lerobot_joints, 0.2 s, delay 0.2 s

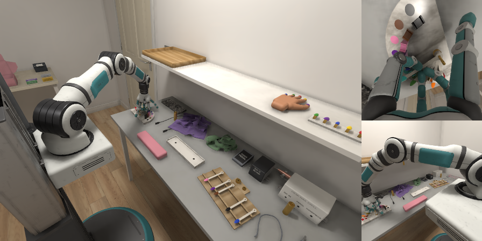R joints -35 70 56 4 56 -62, 612 411 41, -6 2 -100, -9 100 3, 6, tips 0 -11 133, 103 -34 137, 7 9 133, -7 9 133, -103 -34 136. Torso joints 749. Base. Camera 17 -599 745, 58 59 -57, 73 -68 4
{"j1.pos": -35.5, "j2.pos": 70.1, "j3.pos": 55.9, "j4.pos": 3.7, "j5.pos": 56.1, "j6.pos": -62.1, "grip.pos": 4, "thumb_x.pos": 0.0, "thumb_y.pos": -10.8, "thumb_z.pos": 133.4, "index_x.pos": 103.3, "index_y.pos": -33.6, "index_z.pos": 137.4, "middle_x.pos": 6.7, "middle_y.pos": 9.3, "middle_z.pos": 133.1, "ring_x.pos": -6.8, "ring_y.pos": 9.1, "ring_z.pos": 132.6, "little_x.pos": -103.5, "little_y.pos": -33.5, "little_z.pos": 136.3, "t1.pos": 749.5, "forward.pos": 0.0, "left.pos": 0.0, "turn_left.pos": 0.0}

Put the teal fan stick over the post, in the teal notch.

{"j1.pos": -35.5, "j2.pos": 70.4, "j3.pos": 55.7, "j4.pos": 3.7, "j5.pos": 55.9, "j6.pos": -62.1, "grip.pos": 0, "thumb_x.pos": 0.0, "thumb_y.pos": -8.6, "thumb_z.pos": 131.9, "index_x.pos": 107.5, "index_y.pos": -34.9, "index_z.pos": 133.1, "middle_x.pos": 5.0, "middle_y.pos": 8.4, "middle_z.pos": 132.2, "ring_x.pos": -5.4, "ring_y.pos": 6.8, "ring_z.pos": 131.0, "little_x.pos": -104.4, "little_y.pos": -33.9, "little_z.pos": 136.3, "t1.pos": 749.4, "forward.pos": -0.1, "left.pos": -0.2, "turn_left.pos": 0.0}
